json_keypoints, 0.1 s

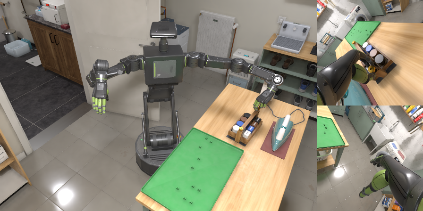R 521 -396 350, 0 0 -100, 99 -16 0, 96, tips 15 -12 123, 21 106 124, 4 106 125, -13 107 122, -28 104 102. L 399 618 129, 2 -2 -100, -46 89 -3, 23, tips 14 -29 124, 24 -67 126, 6 -66 125, -10 -43 56, -22 -41 51. Base. Camera 1633 -233 1256, -76 10 -64, 12 99 0
{"right": {"points": [520.3, -395.9, 470.2, 463.3, -386.7, 350.1, 577.7, -405.8, 350.3], "thumb": [15.0, -12.0, 123.1], "index": [21.1, 105.6, 124.2], "middle": [4.0, 106.3, 125.3], "ring": [-12.5, 106.7, 121.6], "little": [-28.1, 104.4, 102.2]}, "left": {"points": [396.2, 620.5, 249.4, 389.4, 637.4, 128.9, 409.0, 599.3, 130.1], "thumb": [14.5, -28.6, 124.1], "index": [24.5, -66.7, 125.6], "middle": [6.3, -66.3, 125.5], "ring": [-10.0, -42.6, 55.9], "little": [-21.8, -41.5, 51.2]}, "base": [0.0, 0.0, 0.000]}

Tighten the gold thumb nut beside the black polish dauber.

{"right": {"points": [520.5, -395.7, 470.2, 463.5, -386.4, 350.1, 577.9, -405.5, 350.4], "thumb": [14.9, -12.0, 123.1]}, "left": {"points": [395.6, 619.7, 249.9, 381.5, 635.9, 129.3, 415.6, 601.2, 130.5], "thumb": [14.2, -25.5, 124.2], "index": [24.0, -69.8, 125.3], "middle": [6.3, -69.4, 125.3], "ring": [-10.1, -42.2, 56.7], "little": [-21.3, -41.0, 51.6]}, "base": [0.1, 0.0, 0.000]}
